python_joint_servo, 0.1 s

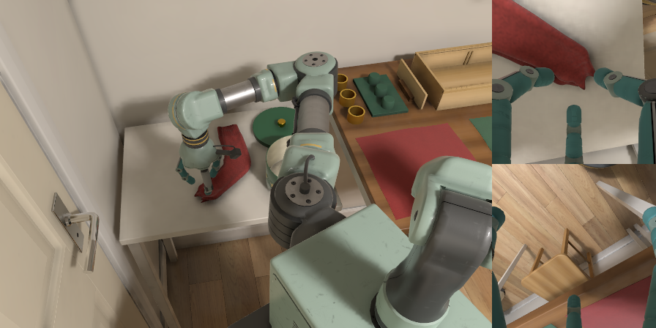R joints 89 4 -78 107 -133 127 148, 379 59 154, 0 0 -100, 0 100 0, 142, tips 0 -82 147, 71 41 147, -71 41 147. L joints 87 45 99 125 63 104 57, 9 571 62, 0 0 -100, -16 -99 0, 48, tips 0 32 146, 28 -16 146, -27 -16 146. Torso joints 294. Base. Camera -197 -73 884, 30 58 -75, 87 -50 -4
right.servo_j([1.546, 0.077, -1.366, 1.872, -2.321, 2.215, 2.581])
right.gripper.move(0.142)
right.move_thumb(0.000, -0.082, 0.147)
right.move_index(0.071, 0.041, 0.147)
right.move_middle(-0.071, 0.041, 0.147)
left.servo_j([1.521, 0.794, 1.719, 2.187, 1.094, 1.815, 0.999])
left.gripper.move(0.048)
left.move_thumb(0.000, 0.032, 0.146)
left.move_index(0.028, -0.016, 0.146)
left.move_middle(-0.027, -0.016, 0.146)
torso.move(0.294)
base.move(0.000, 0.000, 0.000)

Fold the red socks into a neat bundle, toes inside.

left.servo_j([1.453, 0.807, 1.829, 2.171, 1.180, 1.782, 1.006])
left.move_middle(-0.028, -0.016, 0.147)
